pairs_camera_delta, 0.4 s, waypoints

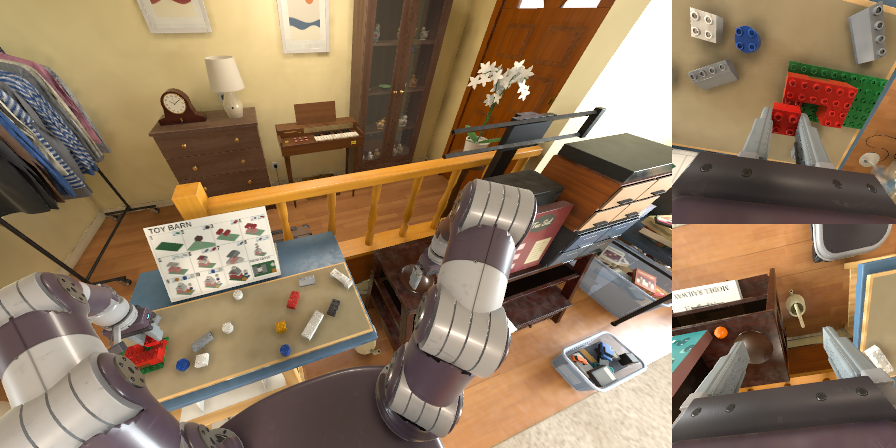R 301 184 738, 0 73 69, -96 20 -21, 94. L -565 346 684, 2 73 69, -95 23 -22, 30. Base. Camera 821, 0 -73 -69

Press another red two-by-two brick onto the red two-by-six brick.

R: position x=+0 y=+0 z=+0 | L: position x=-15 y=+12 z=+5 rotation rx=-0.3 ry=-0.6 rz=+0.2 grip=-10 | base forward=+0 left=+0 turn_left=+0.0
